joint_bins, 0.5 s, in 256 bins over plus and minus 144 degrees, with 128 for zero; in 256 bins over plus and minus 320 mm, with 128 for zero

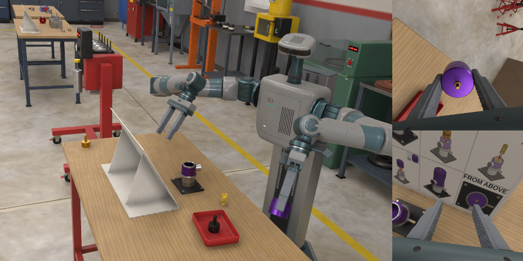R joints 83 50 -63 132 -117 103 76, 598 -251 175, 59 -4 -80, -8 -100 0, 60. L joints 109 57 -97 103 -106 80 164, 713 405 203, 53 13 -84, 73 43 53, 57. Torso joints 629. Base. Camera 1651 908 850, -68 -63 -38, -70 71 8

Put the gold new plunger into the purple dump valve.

126 141 129 127 128 125 126 119 128 128 128 128 128 128 128 94 128 128 128 128
